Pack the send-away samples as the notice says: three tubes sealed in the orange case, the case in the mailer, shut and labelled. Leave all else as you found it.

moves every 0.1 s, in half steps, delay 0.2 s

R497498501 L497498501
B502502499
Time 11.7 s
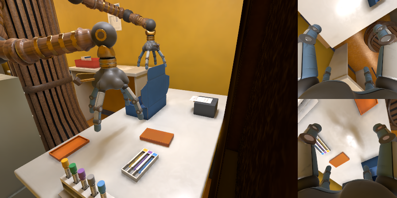C521 R464565384500600500533500595195t500390679i609500679m500609679r391500679e359500390 L503544547500600500467500405196t500610679i610500679m500390679r390500679e454444635

B508506495
B516513490
B523519486
B530524482
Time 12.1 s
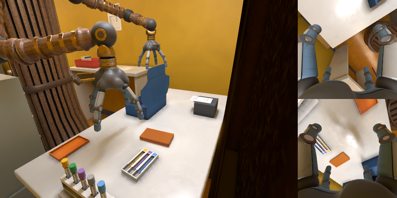C521 R464564383500600500534500594195t500390679i609500679m500609679r391500679e360500391 L505543546500600500466500406196t500610679i610500679m500390679r390500679e456444634

B535528478
B539532476
B542534474
B543534473
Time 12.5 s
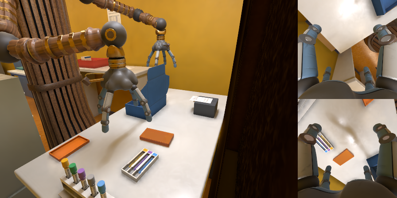C521 R473565381500600500539500592195t500390679i609500679m500609679r391500679e369500395 L525544541500600500461500408196t500610679i610500679m500390679r390500679e477445632

B542533474
R496500498 L496498498 B540532475
B538529477
B533526480
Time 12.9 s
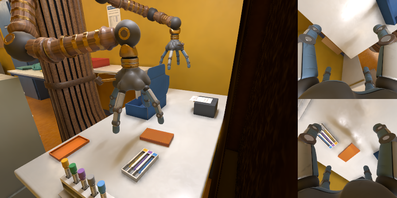C521 R485565378500600500546500589195t500390679i609500679m500609679r391500679e381500400 L549544533500600500454500411196t500610679i610500679m500390679r390500679e509444628

B527521483
B519516487
B512510492
hold
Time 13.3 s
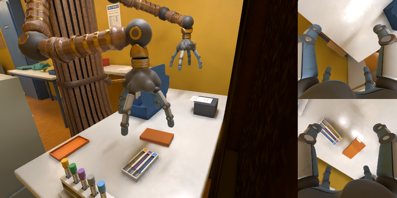C521 R493565374499600500552500586195t500390679i609500679m500609679r391500679e391500402 L566544525499600500448500414196t500610679i610500679m500390679r390500679e533444622

hold
hold
hold
hold
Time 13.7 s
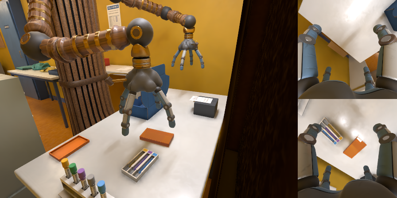C521 R493565374500600500552500585195t500390679i609500679m500609679r391500679e392501403 L567544525500600500448500415196t500610679i610500679m500390679r390500679e538444621

hold
hold
hold
hold
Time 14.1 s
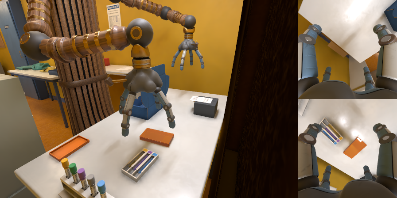C521 R493565374500600500552500585195t500390679i609500679m500609679r391500679e393500403 L568544524500600500448500415196t500610679i610500679m500390679r390500679e538445620

hold
R498496499500510500500t500503500i498500500m500498500r502500500
R498494499500520500500t500508500i492500500m500492500r508500500
R497494496500528500500t500512500i488500500m500488500r512500500
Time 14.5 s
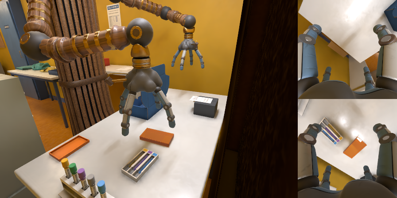C521 R493565374500600500553500585195t500391679i609500679m500609679r391500679e393500403 L567544524500600500448500415196t500610679i610500679m500390679r390500679e538444621

R495496491500538500500t500510500i489500500m500489500r511500500
R495500484500546500500t500507500i489500500m500489500r511500500
R494504477500550500500t500505500i490500500m500490500r510500500
R492508471498552499500t500505500i496500500m500496500r504500500
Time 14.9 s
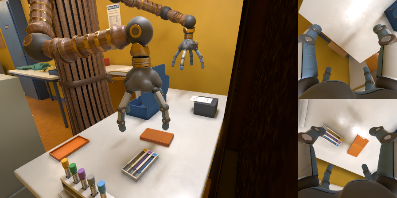C521 R493564372500600500573500568173t500404679i596500679m500596679r404500679e394502405 L568544524500600500448500415196t500610679i610500679m500390679r390500679e538444621

R491514469498554499500t500506500i497500500m500497500r503500500
R491518464500554500500t500503501i489500501m500489501r511500501
R490520462500554500500t500498500i499500500m500499500r501500500
R492524462498552499500t500501499i501500499m500501499r499500499e513494495
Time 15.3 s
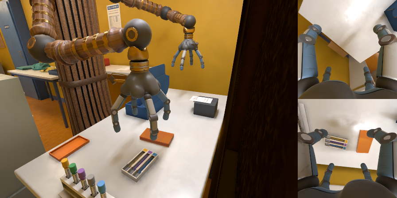C521 R492567366500600500594500533159t500411679i589500679m500589679r411500679e396503407 L568544524500600500448500415196t500610679i610500679m500390679r390500679e538444621

R492528462498552499500t500511500i487500500m500487500r513500500
R492528462498554499500t500502499i502500499m500502499r498500499
R493530470498552499500t500499500
R494532475498552499500
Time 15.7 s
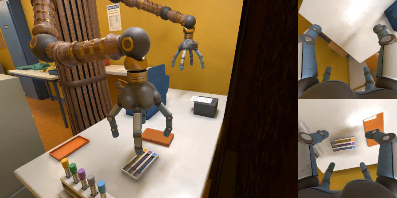C521 R490573357500600500600500492144t500416679i580500679m500580679r420500679e398503407 L568544524500600500448500415196t500610679i610500679m500390679r390500679e538445621

R495532479500550500500
R495528487500542500500i501500500m500501500r499500500
R497522492498534499500
R497518496498524499500
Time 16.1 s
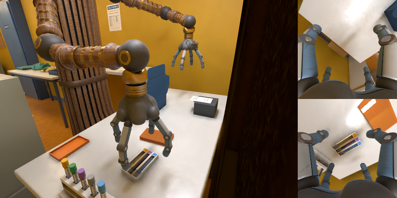C521 R490580351500600501589501454155t500412679i588500679m500588679r412500679e402502408 L568544524500600500448500415196t500610679i610500679m500390679r390500679e538445621

R498512499498514499500
R497506501498506499500
hold
hold
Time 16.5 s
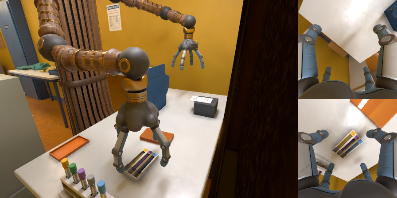C521 R490584351500600500580500440156t500412679i588500679m500588679r412500679e404503410 L568544524500600500448500415196t500610679i610500679m500390679r390500679e538444621

R497498501500500500500
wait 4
R497496501
hold
hold
hold
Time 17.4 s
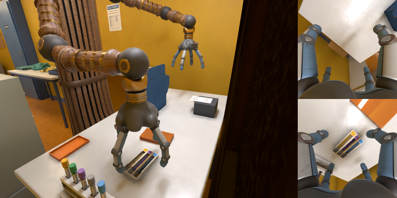C521 R489584351500600500580500440156t500412679i588500679m500588679r412500679e403503410 L568544524500600500448500415196t500610679i610500679m500390679r390500679e538445621

R496516500t500506500i494500500m500494500r506500500
R494534499t500512500i488500500m500488500r512500500
R495538502t500511500i487500500m500487500r513500500
R497534501i487500500m500487500r513500500
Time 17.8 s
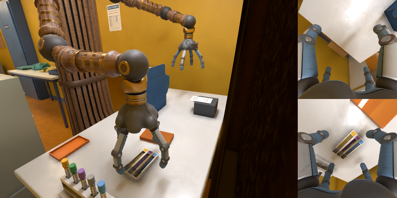C521 R489586350500600500580500440149t500416679i585500679m500585679r415500679e404503410 L568544524500600500448500415196t500610679i610500679m500390679r390500679e538445621

R497528501t500503499i488500500m500488500r512500500
R496522500t500503499i495500500m500495500r505500500
R497512501t500506500i495500500m500495500r505500500
Rt500504500i499500500r500500501
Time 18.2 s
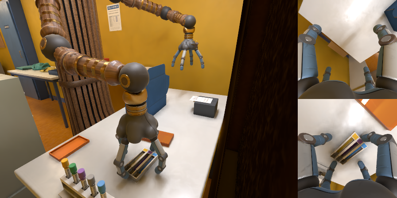C521 R489594350500600500580500440124t500425679i570500679m500569679r430500679e405503411 L568544524500600500448500415196t500610679i610500679m500390679r390500679e538445621

Rt500505500i500500501
Rt500500501i499500500m500499500r501500500
Rt500503500i494500500m500495500r506500499
Rt500506500i488500499m500490499r512500499
Rt500510499i482500498m500485498r517500498
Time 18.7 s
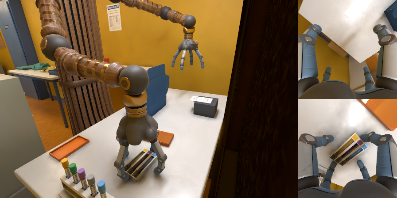C521 R489595350500600500580500440115t500431679i571500679m500566679r429500679e406503411 L568544524500600500448500415196t500610679i610500679m500390679r390500679e538445621

R497494501t500508499
R497476501t500498500i496500500m500509501r504500500e498492490
R496460500500502500500i496500500
R490464502500518500500t500495501r505500500
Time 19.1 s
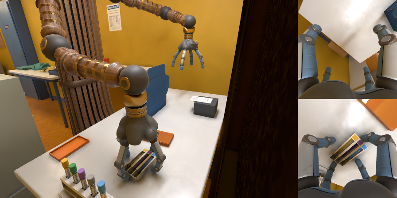C521 R489595350500600500580500440093t500440678i568500679m500553677r431500679e405503411 L568544524500600500448500415196t500610679i610500679m500390679r390500679e538445621

R484478505502536501500i494500499
R477486506502548501500i493500499r507500499
R471484506502556501500
R462486508501558503500i492500499r508500499
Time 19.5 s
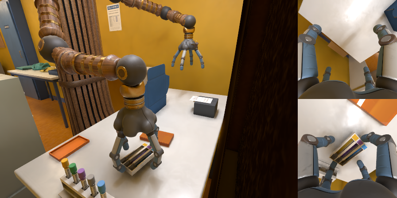C521 R487588351500600500571500430111t500435679i569500679m500565679r431500679e402504411 L567544524500600500448500415196t500610679i610500679m500390679r390500679e538444621

R457488510501558503500i491500499r509500499
R451488514501556503500
R446488516500556504500i490500499r510500499
R442488518500558504500r511500499e477520529
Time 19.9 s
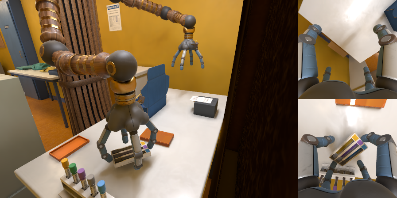C521 R480585352499600501534501406112t500434679i569500679m500566679r431500679e398509417 L568544524500600500448500415196t500610679i610500679m500390679r390500679e538444621

R439490519500558504500i489500499
R437490520500556504500r512500499
R434492521500556504500i488500499
R433492523499558502500i487500499r513500499
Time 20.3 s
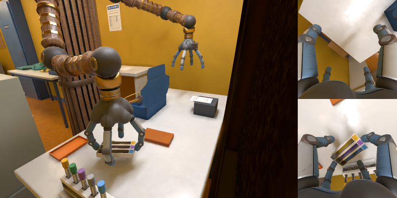C521 R467583356498600502490502401112t500434679i569500679m500566679r431500679e392515426 L568544524500600500448500415196t500610679i610500679m500390679r390500679e538444621

R430492524499558502500r513500498
R429492525498556504500i486500498r514500498
R430494524498556504500
R434498525499558502500i485500498r515500498
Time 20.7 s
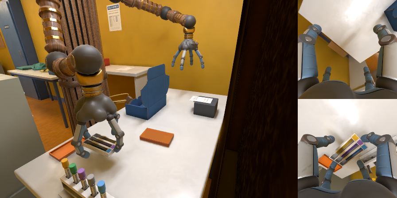C521 R453581361498600503448501415112t500434679i569500679m500566679r431500679e387521439 L568544524500600500448500415196t500610679i610500679m500390679r390500679e538444621

R434498525497558501500
R436498526497556501500i484500498r516500498
R438500525497556501500
R444504524499556502500i483500498r517500498
